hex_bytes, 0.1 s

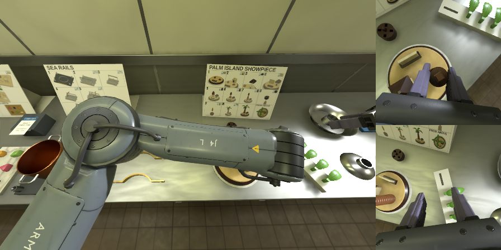R 527 351 251, -17 89 42, 93 0 38, 49. L 279 462 173, 42 84 34, 63 0 -78, 32. Base. Camera 636, 0 83 56, 100 0 0

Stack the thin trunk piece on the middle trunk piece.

8008008008008008007978008008008008008008A0800800800
